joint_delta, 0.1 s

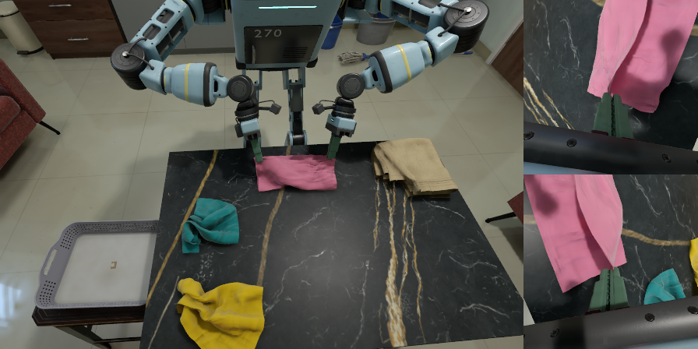R joints 98 41 -88 121 -142 70 -6, 516 -106 823, 55 21 -81, 83 -2 56, 2. L joints 124 38 -119 121 -141 56 12, 517 118 818, 55 -21 -81, -83 -1 -56, 2. Torso joints 378. Base. Camera 1043 -139 1471, -58 5 -81, 7 100 1

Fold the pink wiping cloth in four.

R474508485530422507531498 L471503492532408537550502 T499
